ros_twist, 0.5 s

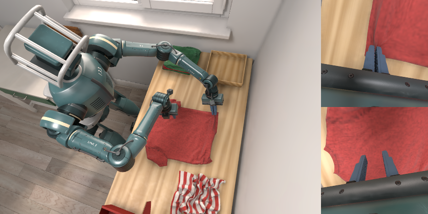R 437 34 111, 10 4 -99, 97 19 11, 34. L 661 150 24, 27 -40 -87, -96 -4 -28, 3. Base. Camera 627 -311 1045, -25 37 -89, 94 29 -14

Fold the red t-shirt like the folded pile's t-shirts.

right_twist: {linear: {x: -0.069, y: 0.167, z: -0.040}, angular: {x: -0.20, y: 0.11, z: 0.17}}
right_gripper: {position: 0.034}
left_twist: {linear: {x: 0.000, y: 0.000, z: 0.000}, angular: {x: 0.00, y: 0.00, z: 0.00}}
left_gripper: {position: 0.003}
cmd_vel: {linear: {x: 0.000, y: 0.000}, angular: {z: 0.000}}
